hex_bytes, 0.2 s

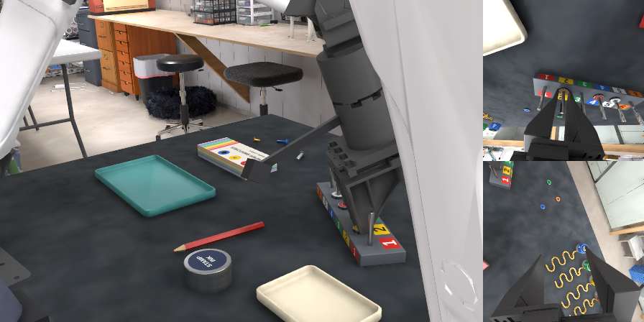R 322 139 323, 20 82 54, 84 -42 33, 75. L 124 285 549, 34 94 4, -11 0 99, 17. Camera 313, -1 35 94, 100 4 0

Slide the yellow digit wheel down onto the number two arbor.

8008008008008008000007F78047FD800800800920
